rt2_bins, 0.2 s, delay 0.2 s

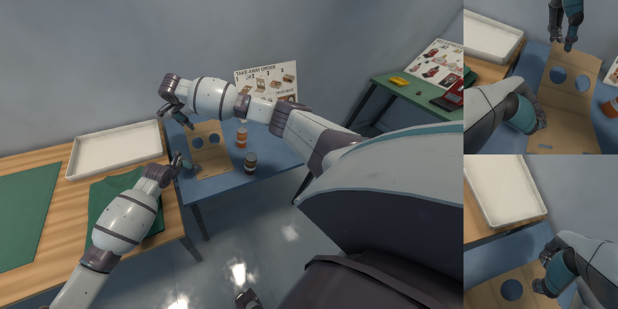R 791 -298 137, -24 -35 -91, 96 7 -29, 34, tips 22 30 153, 31 85 154, 6 85 155. L 622 -228 17, -23 -71 -67, -95 3 31, 0, tips 21 -45 154, 26 -59 153, 9 -55 79. Base. Head -38 50. Camera 118 -47 720, 51 -40 -76, -62 -79 0

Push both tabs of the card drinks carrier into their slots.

0 123 130 131 136 129 117 184 128 128 128 128 128 128 128 128 128 128 128 128 128 128 128 255 128 128 128 128 128 128 128 128 128 128 128 128 128 128
